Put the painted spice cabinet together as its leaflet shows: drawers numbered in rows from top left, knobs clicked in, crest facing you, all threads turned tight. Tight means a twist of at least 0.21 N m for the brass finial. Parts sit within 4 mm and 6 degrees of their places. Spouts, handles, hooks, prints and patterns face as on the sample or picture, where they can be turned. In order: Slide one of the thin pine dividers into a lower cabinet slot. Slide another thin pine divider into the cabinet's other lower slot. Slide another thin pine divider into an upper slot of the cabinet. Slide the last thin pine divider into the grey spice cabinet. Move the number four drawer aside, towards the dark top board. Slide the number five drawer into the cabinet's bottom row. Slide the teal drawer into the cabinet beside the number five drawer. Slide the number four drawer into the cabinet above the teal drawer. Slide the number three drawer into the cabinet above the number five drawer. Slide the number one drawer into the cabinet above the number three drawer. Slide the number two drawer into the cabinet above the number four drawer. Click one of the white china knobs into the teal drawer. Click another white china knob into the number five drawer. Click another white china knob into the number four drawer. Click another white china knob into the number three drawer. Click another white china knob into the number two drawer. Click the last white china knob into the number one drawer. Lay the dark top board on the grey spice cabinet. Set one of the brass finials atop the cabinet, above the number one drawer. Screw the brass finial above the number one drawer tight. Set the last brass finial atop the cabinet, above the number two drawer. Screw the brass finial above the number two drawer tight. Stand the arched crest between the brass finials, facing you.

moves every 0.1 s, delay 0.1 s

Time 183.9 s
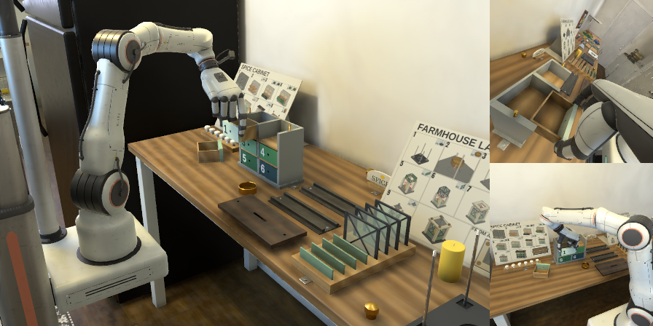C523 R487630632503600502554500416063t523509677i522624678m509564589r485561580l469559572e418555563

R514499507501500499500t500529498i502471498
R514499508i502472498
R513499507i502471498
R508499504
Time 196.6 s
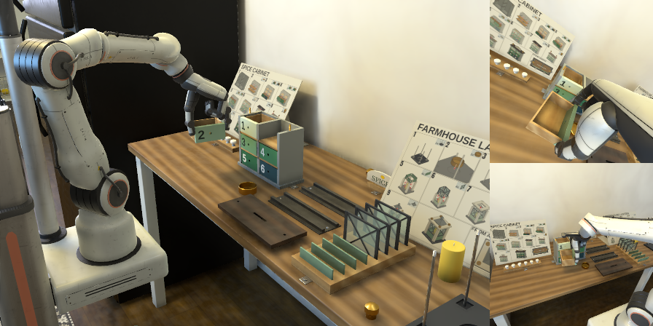C523 R470626618500600501594500533063t521509677i522623678m509563589r485560580l469559572e392552511

R506489481499518500500
R507490482499518500500t503533497m500501500r500501499
R508492484498518500500
R508494486498518500500
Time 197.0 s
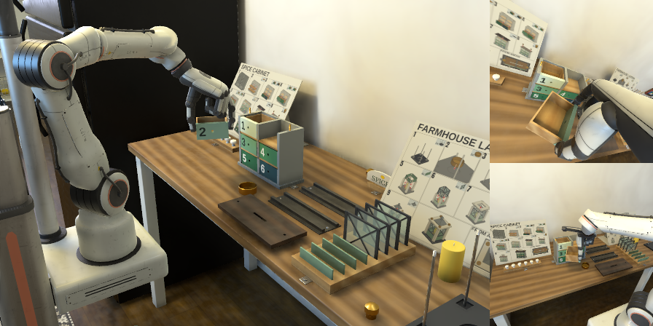C523 R473621610500600501600500506063t522509677i522623678m509563589r486560580l469559572e392552510

R509497488499518500500
R510498489499519500500i501468497
R510500490498518501500
R511502492499518501500
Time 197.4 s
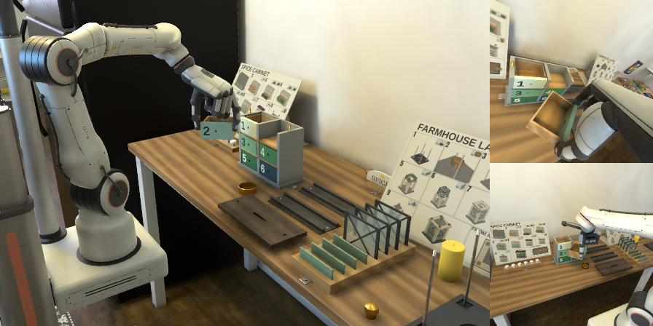C523 R477620605500600501597500478064t522509677i521623678m509564589r486561579l469559572e394551514

R512504494499518500500t501532497i503469497
R513505495499518500500
R513507497499518500500t501531498i503470498
R514508498499518500500t501530498
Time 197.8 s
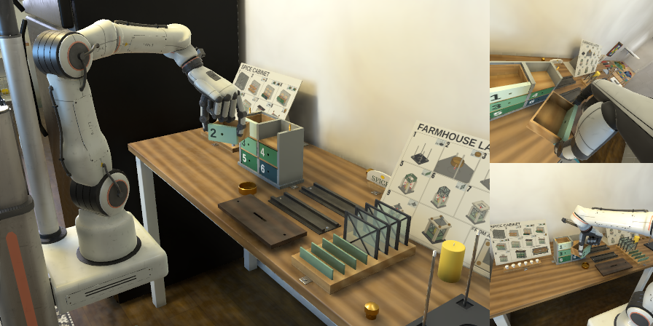C523 R482622602500600501588501452064t522509677i521623678m509564589r486561579l469559572e398549523

R514510499499518500500
R514510498499518500500t501531497
R514509498500518500500
R514509499500518500500
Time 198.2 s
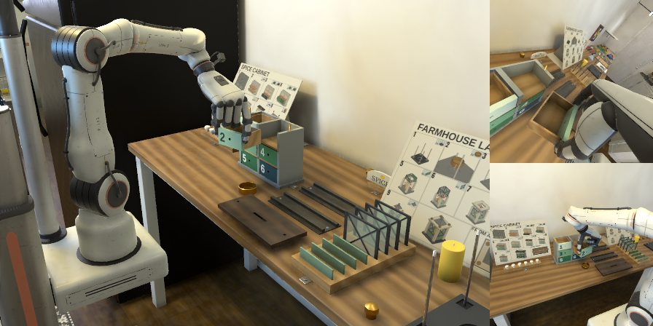C523 R488626602500600500571500430064t522509677i521623678m509564589r486561579l469559572e404549534

R515508501500516500500
R516507503500513500500t500530498
R514503503500507500500
R509501504t500529498i503472498
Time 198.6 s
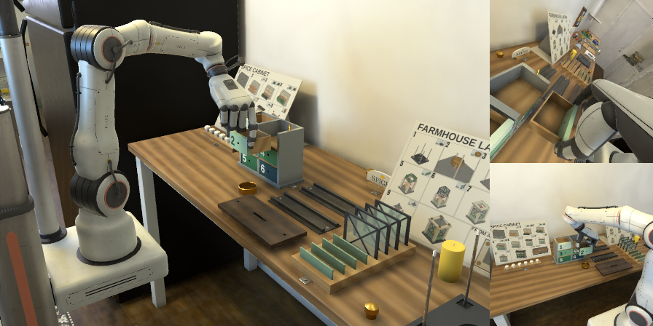C523 R494630603499600500554501416064t522509677i521623678m509564589r486561579l469559572e412550544

R504499502
hold
hold
R500499499
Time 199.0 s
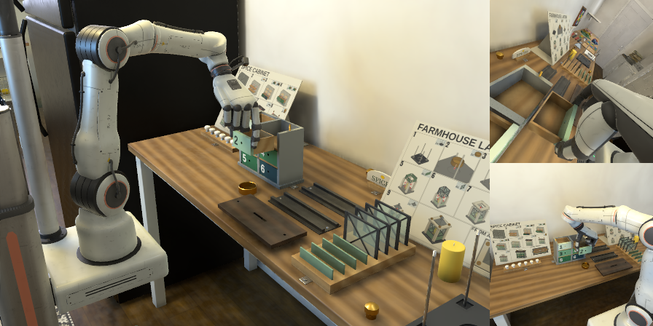C523 R496630604499600500554500416064t521509677i522623678m509564589r486561579l469559572e414550546

R500499499500500499500
R501499500501501498500
R502499502502501496500
R504499502502501497500
R505499502
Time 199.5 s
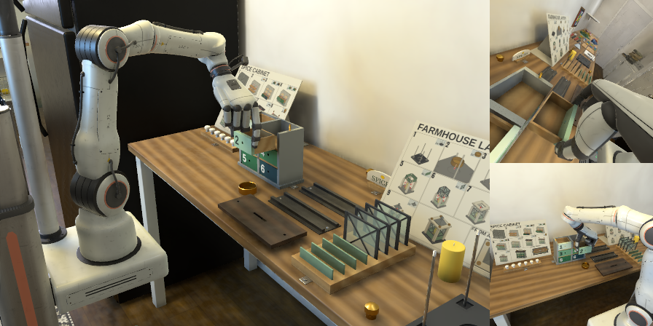C523 R497630604502600501553500415064t521509677i522623678m509564589r486561579l469559572e413550546

R505499503
R505499503
hold
hold
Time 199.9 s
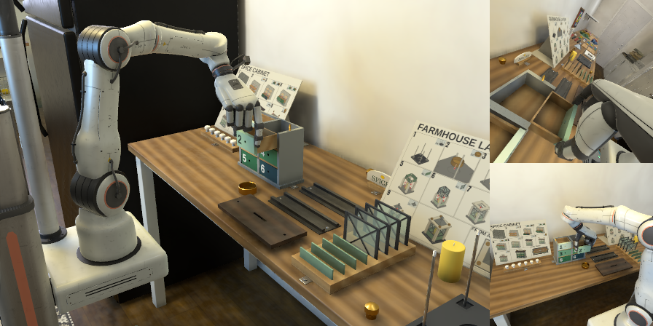C523 R499630606503600502553500415064t521509677i522623678m509564589r486561579l469559572e415551548

hold
R503500501
R508500504
R512500506
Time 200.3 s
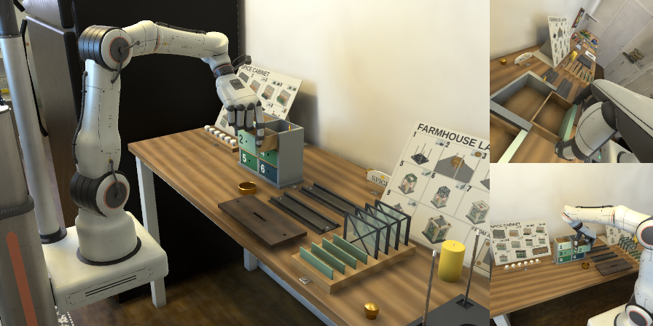C523 R500630606503600502553500415064t521509677i522623678m509564589r486561579l469559572e415551548

R513500507
R514500508
R514500509t502528498i501472498
R514499508
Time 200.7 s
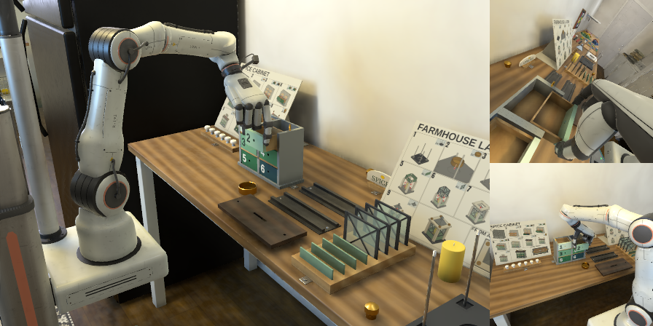C523 R506630610503600502552500415064t521509677i522623678m509564589r486561579l469559572e419552553

R513499507
R508499504
hold
hold
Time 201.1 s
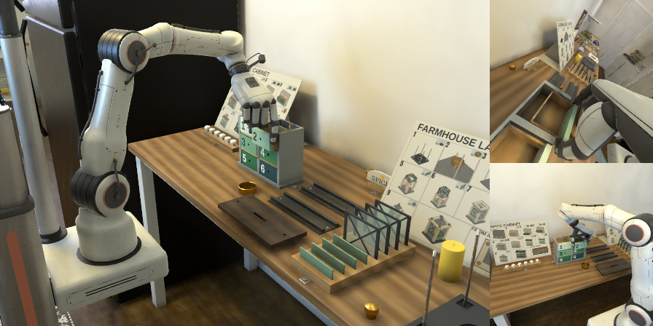C523 R511630613503600502552500415064t522509677i521623678m509564589r486561579l469559572e423554557

R499499499501500499500
hold
hold
Rt501521499i501479499
Rt500507500i500493500
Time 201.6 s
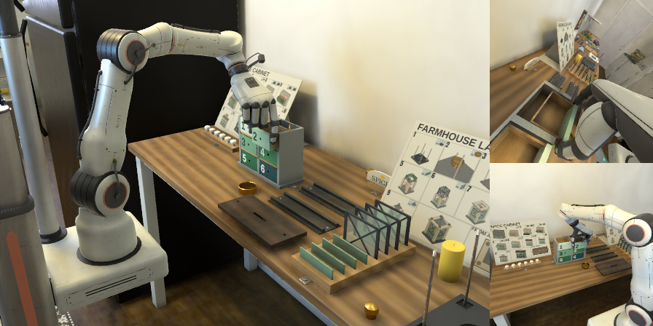C523 R511630613504600502552500415064t522509677i521623678m509564589r486561579l469559572e423554557

Rt500499500i500501500
Rt500499500i500501500
Rt500499500i500502500
Rt500498500i500502500
Rt500495500i500505500m500499503r500499502l500499502
Rt500494500i500506500m500499508r500496504
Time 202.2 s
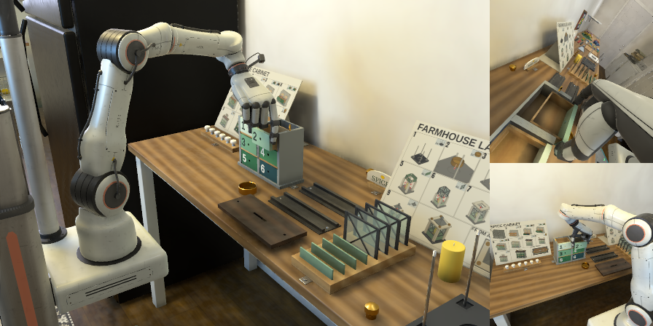C523 R511630613504600502552500415068t521506677i521626678m509564589r486561579l469559572e423554557

Rt500496500i501504500m500497510r500498508l501497507
Rm500499510r500499506l501499505
R498499497m500500508r500500504l502497505
R490500488501501499500r500500503l501498504
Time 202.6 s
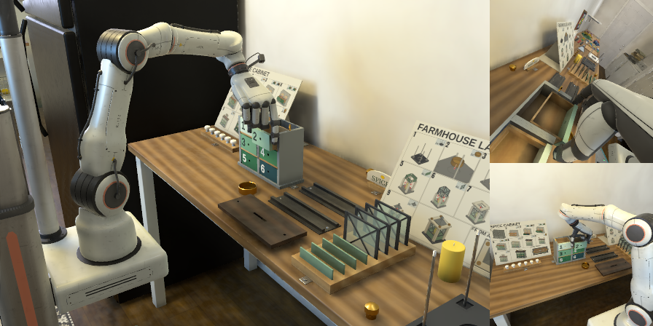C523 R511630613504600503552500415075t521500677i521632678m509561598r486558586l469556577e423554557

R483501477503502496500r500500503l501498504
R489502469506504492500t500501500m500500501r500500503
R501504467509506489500r500500503l501501502
R509507467510507488500r500500503
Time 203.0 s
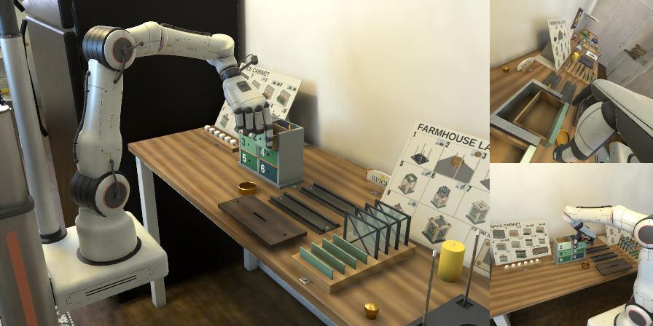C523 R507631605511599507550501413075t521500677i522632678m509562605r486557591l470554583e415551547

R511506470509507488500l500501501
R513503484506505492500l500501501
R516501498502503496500
R516501506
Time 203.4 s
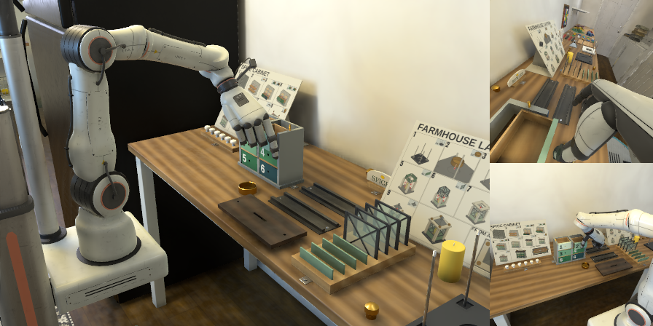C523 R513634595527594519542506410075t521501677i522632678m509562605r486558593l470555584e408549537

R515500508
R511499506
R508499504
R505499503
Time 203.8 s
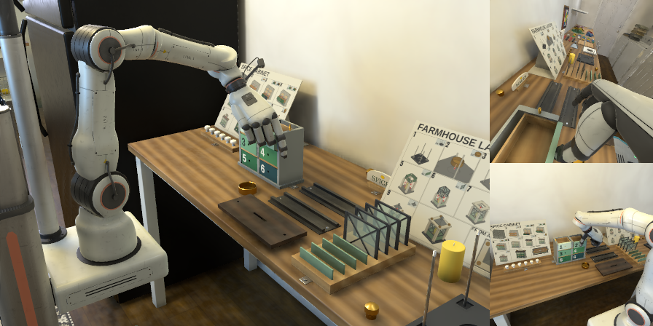C523 R519634598528594518541505409075t518501676i522632678m509562605r486558594l470556585e413550542

hold
Rt501500500
hold
R498499498t501503500i500497500
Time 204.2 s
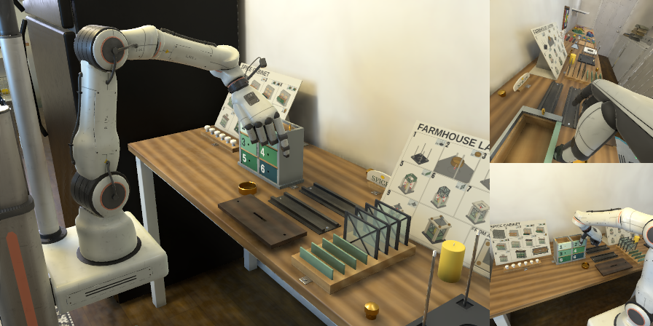C523 R520634598528594518541505409075t521501677i522632678m509562605r486558594l470556585e414550543

R488499495500499500500t501509500i500491500
R478497494499497500500t500512500i500488500
R474492508496491500500t500512500i500488500
R475488526493486500500t500511500i500488500
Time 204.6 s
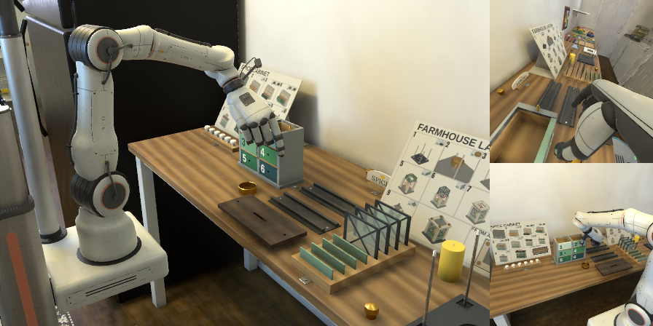C523 R515633597528594518543504410062t522509677i522623678m509562605r486558594l470556585e410549540

R477487535492484501500t500510500i500488500
R477486537492483501500t500510500i500488500
R477486537492483501500t500509500i500488500
R477486536492483501500t500509500i500488500
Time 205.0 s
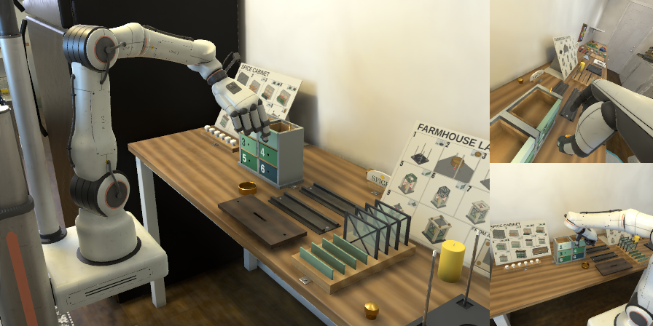C523 R506629608525596513560496420044t522521677i522610678m509562605r486558594l470556585e408549540

R478486536492483501500t500509500i500495500
R478486536492483501500t499500500
R478487536492483501500t500508499i501490498m500500499r500500499l500500499
R477486536493483501500t500501500i500498500m500500501r500499500l500499500
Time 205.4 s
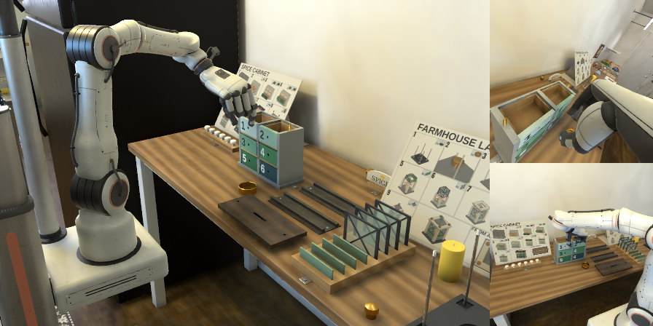C523 R496623624521597506578487439027t522532677i522598678m509562605r486558594l470556585e409550545

R477486536493483501500t500504500i499500500
R477486536493483501500t500504499i499497499m499500500l501500500
R478487535493484501500t501517497i502483496m500500496r500501497l501501497
R477486536493483501500t500501500i500500501m499500500r500501500l500501500
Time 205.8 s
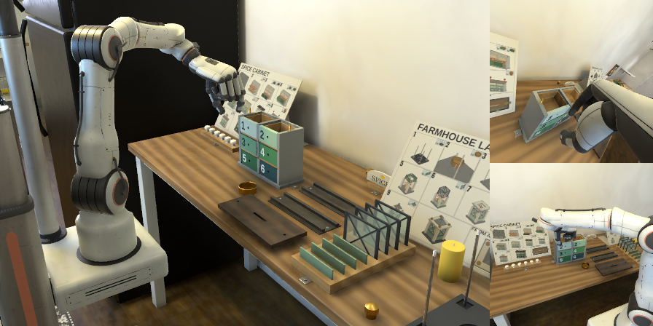C523 R485616642519598498592481466021t521536676i522595677m509562606r486557594l470555585e409551551

R477486536492483501500t501507499i501496499m500500499r500501498l500500499
R477486535492483501500t499492502i498511502m500500503r500500502l500500502
R478487535493483501500
R478488535493483501500
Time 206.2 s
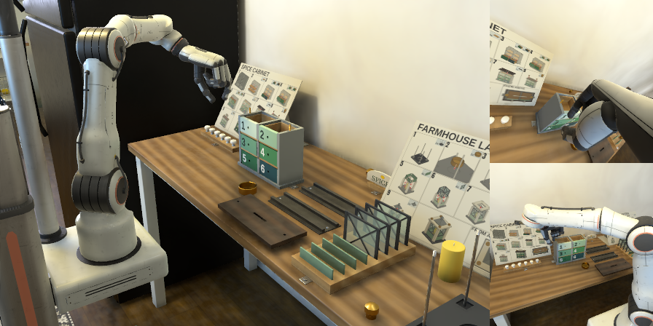C523 R476611656520598490597479489010t522543675i523588676m509562604r486558592l470556583e409553560

R478491536493483501500
R480495536493483500500
R483500535493484499500
R484505535493484499500
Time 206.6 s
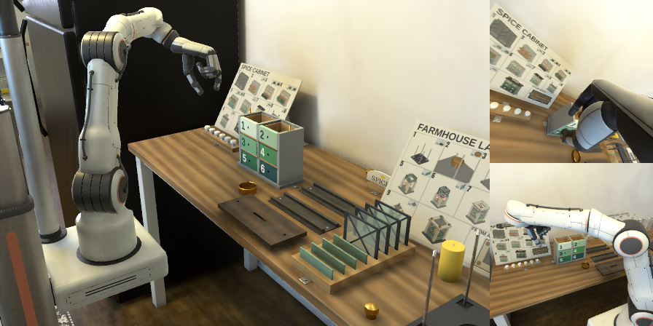C523 R466607673523596482596481520021t521537677i521596678m509562606r486557594l470556585e408557570

R486510535493483499500
R489515535492483498500
R491521536492484497500
R493526535493484496500
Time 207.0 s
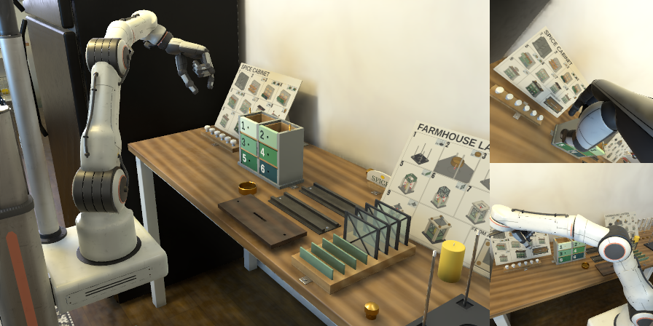C523 R460611689530592476588484545021t521537677i521596678m509562606r486557594l470556585e407563582

R495530534493484496500
R496534534493484495500
R497537534493484495500
R497536533493484495500
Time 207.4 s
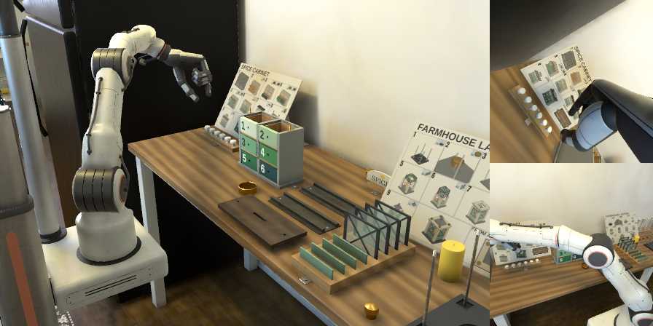C523 R458624704542586472573486567021t521537677i521596678m509562606r486557594l470556585e405572593

R497536534493484495500
R497537534493484495500
R497536533493484495500
R498536533493484495500
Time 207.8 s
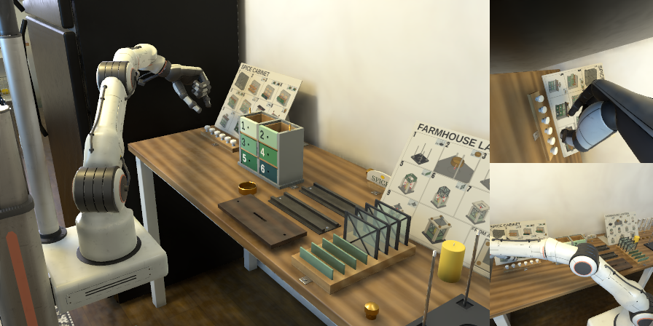C523 R457639719555579472555492583021t521537677i521596678m509562606r486557594l470556585e405583604

R498536533493484495500
R498534531493485496500
R499520519497490497500
hold
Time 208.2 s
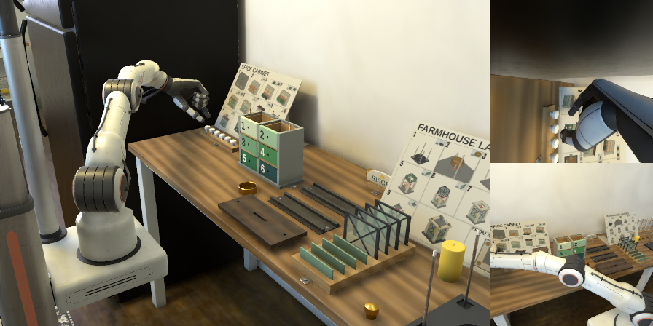C523 R456653732565572475537500593021t521537677i521596678m509562606r486557594l470556585e404600613

hold
hold
R501500499
hold
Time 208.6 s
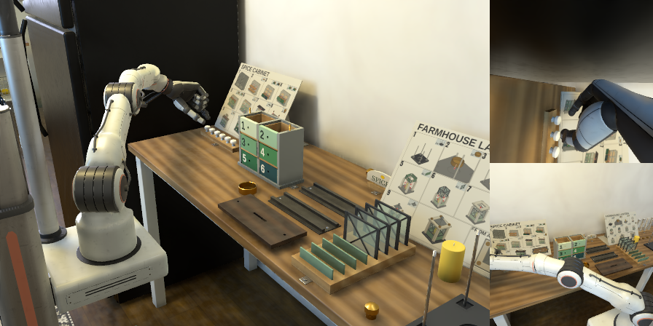C523 R456656736568570478531500595021t521537677i521596678m509562606r486557594l470556585e404600614

hold
R500499499
hold
hold
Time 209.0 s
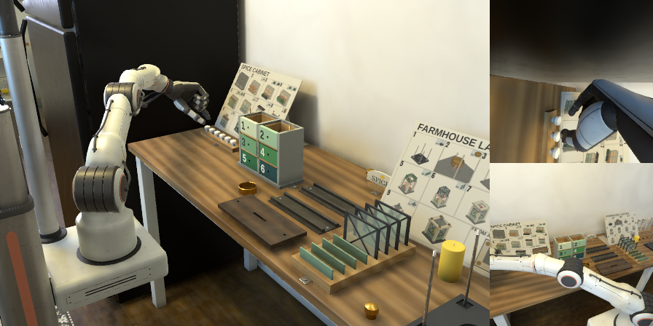C523 R457656736568570478531500595021t521537677i521596678m509562606r486557594l470556585e405600614

hold
R503505498
R506511498
R505513498
R502510498
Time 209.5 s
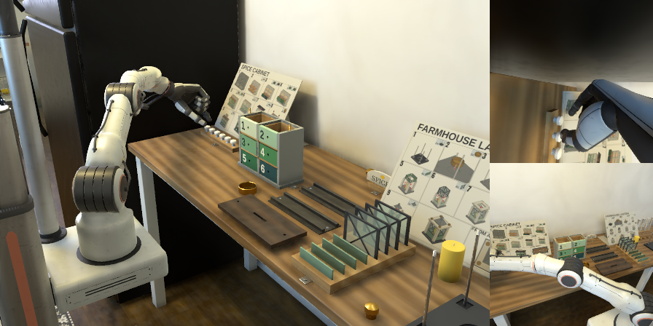C523 R458658736568570478531500595021t521537677i521596678m509562606r486557594l470556585e405601614

R500509498
R500509498
hold
R499500499
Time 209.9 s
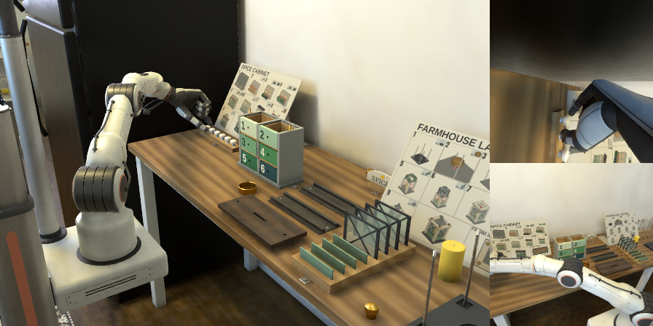C523 R459664736568570478531500595021t521537677i521596678m509562606r486557594l470556585e405601614

hold
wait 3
R500498498
hold
R499498498
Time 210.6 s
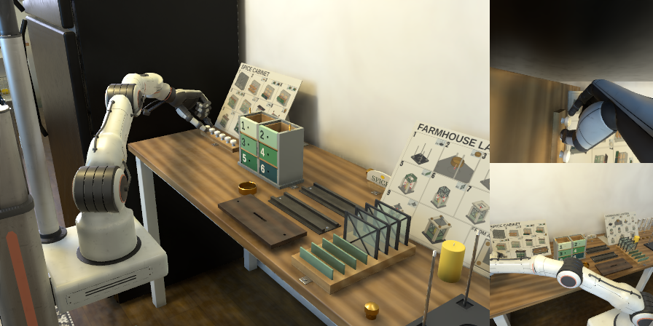C523 R458664736568570478531500595021t521537677i521596678m509562606r486557594l470556585e405601614

hold
hold
R500498499
Rt500507500i500495500
Rt501512500i501489500
